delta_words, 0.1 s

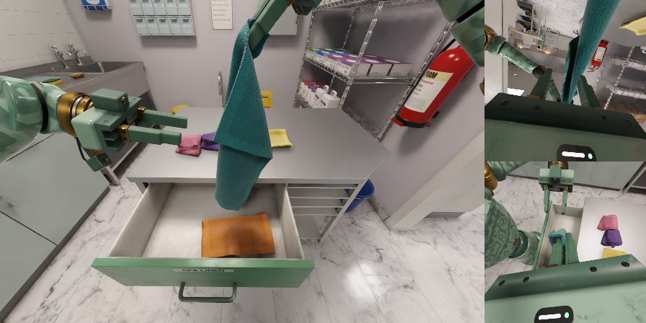R 13 14 322, -66 74 -15, -34 -12 93, 3. L -116 141 257, 97 22 9, -9 1 100, 48. Base. Head 0 40. Camera 1223, 0 64 77, 100 0 0

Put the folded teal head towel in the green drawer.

R right 0 tipaway 0 close 2 L right 25 down 1 near 4 ccw 1 tipright 1 close 6 B500500500
